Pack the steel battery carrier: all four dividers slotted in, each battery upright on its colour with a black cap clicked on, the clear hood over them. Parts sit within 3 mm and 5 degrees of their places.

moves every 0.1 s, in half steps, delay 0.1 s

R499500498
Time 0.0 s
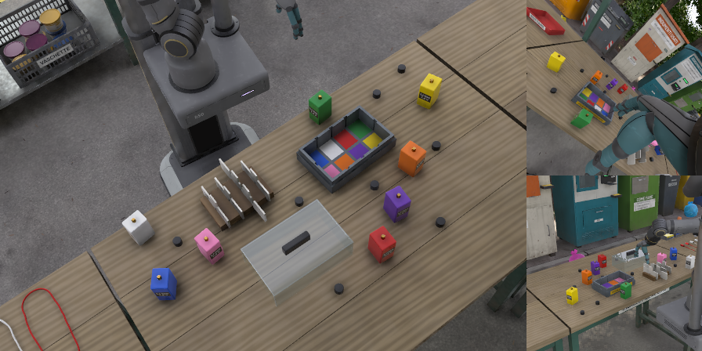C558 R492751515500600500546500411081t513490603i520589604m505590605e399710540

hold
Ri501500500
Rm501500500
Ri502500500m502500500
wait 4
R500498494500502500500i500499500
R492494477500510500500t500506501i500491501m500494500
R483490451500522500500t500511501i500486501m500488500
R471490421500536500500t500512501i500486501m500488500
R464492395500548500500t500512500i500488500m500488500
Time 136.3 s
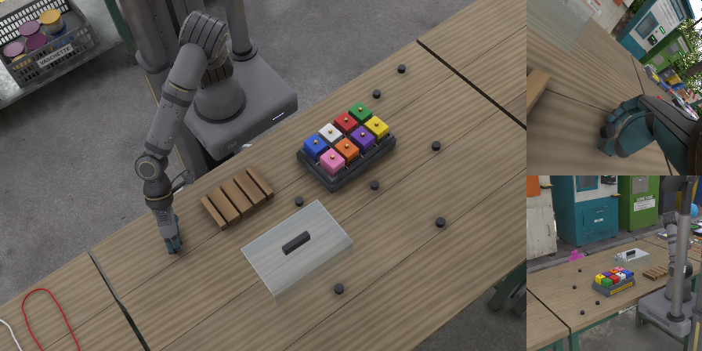C558 R416815402500600500509500400027t513519604i520559605m506559605e448716473

Rt500504500i500496500m500496500
Rt500504500i500496500m500496500
Rt500504500i500496500m500496500
Rt500504500i500496500m500496500
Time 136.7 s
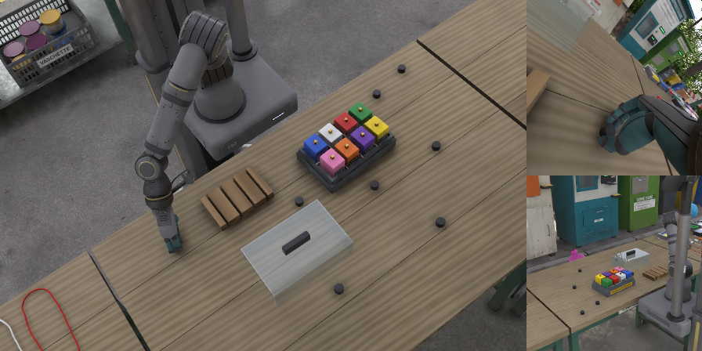C558 R416815402500600500509500400019t513523604i520554605m506555605e448716473

Rt500501500i500501500m499500500
Rt500505498i500499499m500499499
Rt500509497i499497499m500497498
Rt500510497i499495499m500495498
R504496501
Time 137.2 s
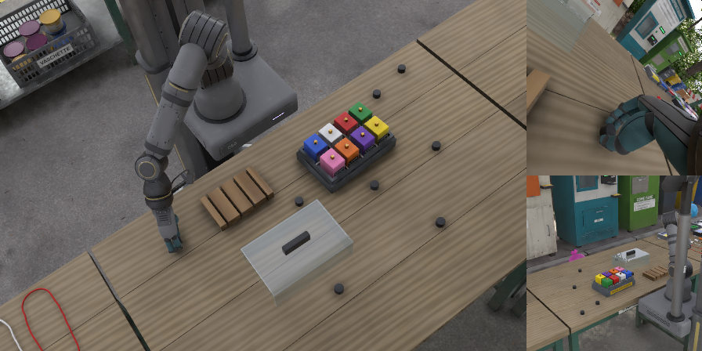C558 R416815402500600500509500400017t513525604i520554605m506554605e448716473

R513478504500498500500
R527454508500496500500
R551434517500492500500
R570424525500490500500
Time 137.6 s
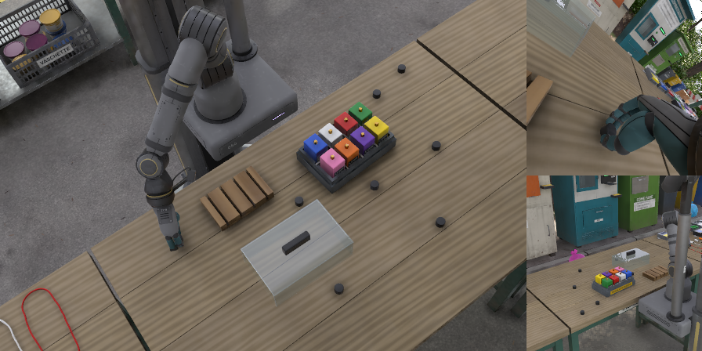C558 R418811403500600500510500400016t513525604i520553605m505554605e448714477

R579426530500488500500
R573434528500488500500
R574440526501488498500
R582436525500488500500
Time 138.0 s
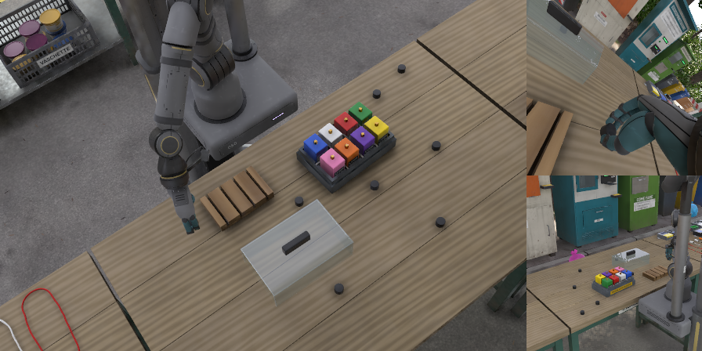C558 R431799408500600500516500401016t513525604i520553605m505554605e439708496

R595434526500486500500
R611444527501484502500
R625464529502482501500
R637482530502480501500
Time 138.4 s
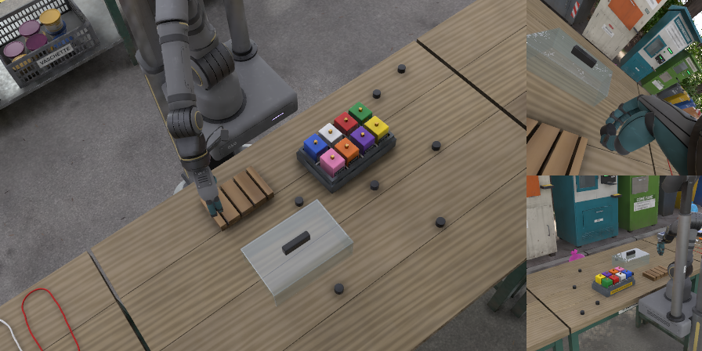C558 R444789412500600499523499403016t513525604i520553605m505554605e431708508

R639494539501480498500
R637500551501480498500
R632502562501480498500
R627500571500480500500
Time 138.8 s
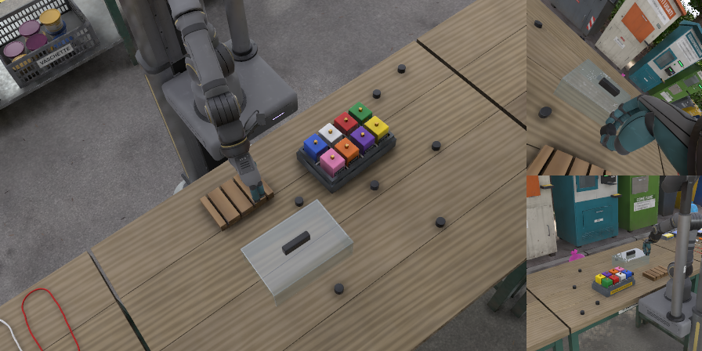C558 R468785418500600500535500406016t513525604i520553605m505554605e433707509

R624500574500480500500
R623500576501480498500
R624500574501480498500
R620502573502480499500
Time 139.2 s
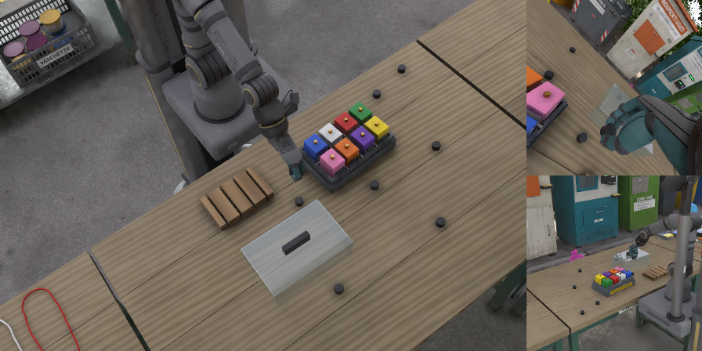C558 R491785430499600499546500411016t513525604i520553605m505554605e435707511

R603508562502482499500
R571520542502488499500
R537528522501494498500
hold
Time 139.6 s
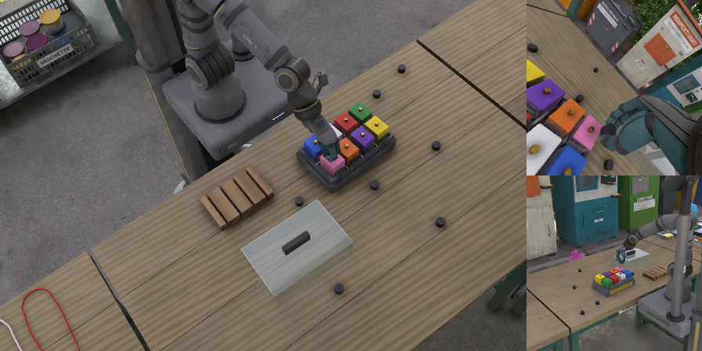C558 R511786442500600500556500417016t513525604i520553605m505554605e440707508

R504510501
hold
hold
R499500498
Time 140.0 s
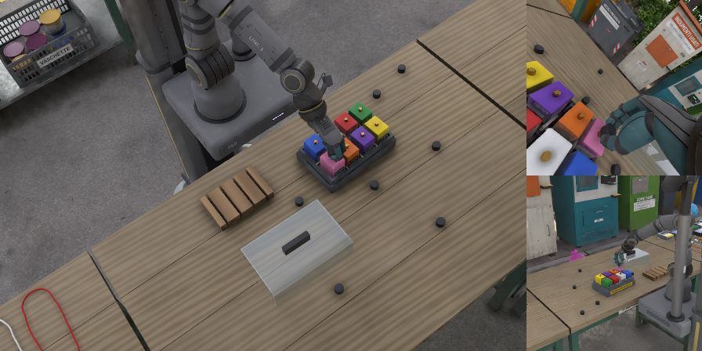C558 R514790444500600500557500418016t513525604i520553605m505554605e441707507

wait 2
R497500497
hold
R497500497
hold
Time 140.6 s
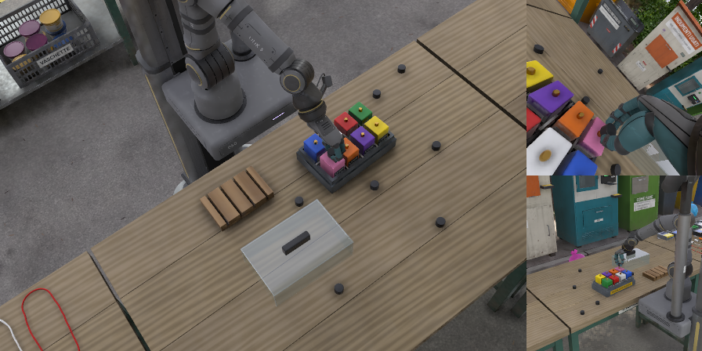C558 R514790444500600500557500418016t513525604i520553605m505554605e441707507

hold
R501508498
R502514501
R502520501
R502518501
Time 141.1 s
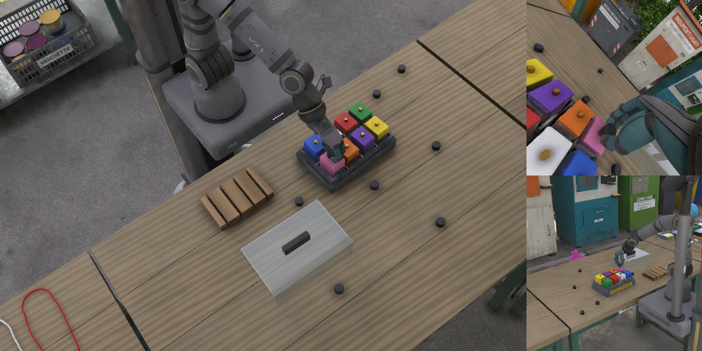C558 R514790444500600500557500418016t513525604i520553605m505554605e442707506

R501514498
hold
hold
hold
